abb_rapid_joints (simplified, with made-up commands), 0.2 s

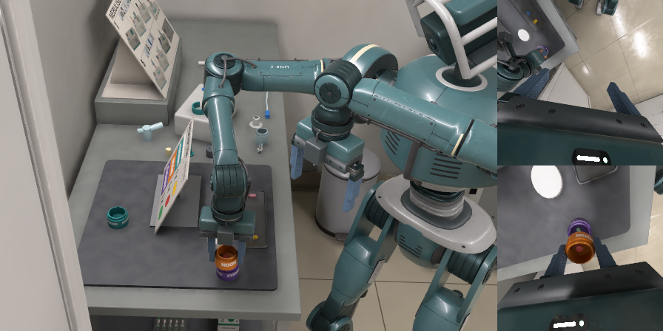R joints 94 44 -107 98 -89 76 -167, 474 -207 955, 0 0 -100, -65 76 0, 49. L joints 122 7 -93 79 -59 97 -107, 415 -31 1227, 0 0 -100, 0 100 0, 110. Torso joints 449. Base. Camera 1088 428 1880, -58 -55 -61, -71 70 4
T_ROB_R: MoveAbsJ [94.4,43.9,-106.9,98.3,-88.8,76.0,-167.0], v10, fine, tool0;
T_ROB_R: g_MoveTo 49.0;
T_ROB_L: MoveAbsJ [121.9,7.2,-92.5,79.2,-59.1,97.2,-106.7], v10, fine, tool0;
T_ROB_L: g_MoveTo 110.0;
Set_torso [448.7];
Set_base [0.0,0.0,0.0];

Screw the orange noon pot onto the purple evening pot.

T_ROB_R: MoveAbsJ [94.4,44.1,-106.9,98.5,-88.9,76.0,-166.7], v10, fine, tool0;
T_ROB_R: g_MoveTo 41.0;
Set_base [0.1,0.3,0.0];
